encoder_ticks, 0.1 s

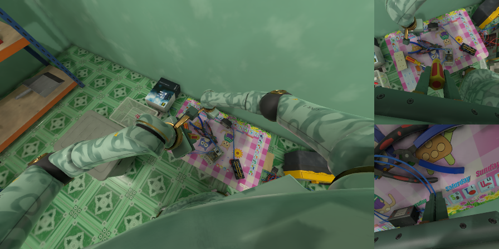R joints 77 23 -89 53 77 -71 126, 606 -257 299, -2 -17 -99, 90 42 -9, 2. L joints 74 17 -77 129 73 -103 48, 424 -68 588, 13 -48 -87, -98 -17 -5, 25. Torso joints 17. Camera 298 -17 1012, 38 -11 -92, -29 -96 0
2921,2313,1032,2647,2923,1235,3482,2,2888,2239,1171,3511,2873,876,2590,25,17

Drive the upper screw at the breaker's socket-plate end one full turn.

2928,2249,1034,2541,2967,1176,3436,0,2888,2240,1171,3511,2873,877,2590,15,17
